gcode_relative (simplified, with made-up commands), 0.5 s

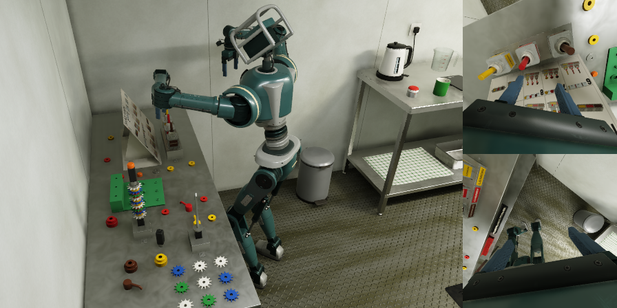R 345 -233 353, 0 0 -100, 0 -100 0, 110. L 539 150 216, 10 3 -99, -24 97 0, 64. Base. Camera -648 1525 1157, 41 -72 -56, -87 -49 0

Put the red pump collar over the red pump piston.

T2 G91 G1 X-49.9 Y108.4 Z-21.6 A0.1 B-1.8 C14.9 S63.9
